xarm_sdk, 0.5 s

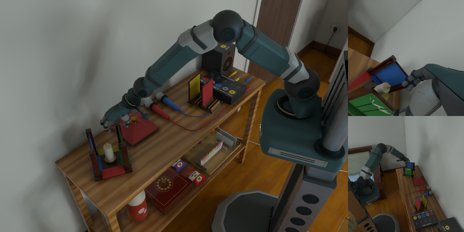R 697 202 216, 15 -18 -97, 83 56 3, 56, tips 15 12 125, 24 83 126, 6 82 126. Camera 180 909 1052, 26 -69 -68, -94 -35 -1
arm.set_servo_cartesian([697.3, 202.3, 216.4, 178.4, 13.5, 123.7])
arm.set_gripper_position(493)
arm.move_thumb(14.7, 11.9, 124.9)
arm.move_index(24.2, 82.8, 125.8)
arm.move_middle(6.3, 82.3, 125.7)

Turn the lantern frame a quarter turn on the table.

arm.set_servo_cartesian([721.3, 222.0, 234.9, 189.1, -9.2, 90.2])
arm.set_gripper_position(850)
arm.move_thumb(14.7, -12.1, 122.9)
arm.move_index(24.3, 105.5, 124.6)
arm.move_middle(6.3, 106.4, 125.4)
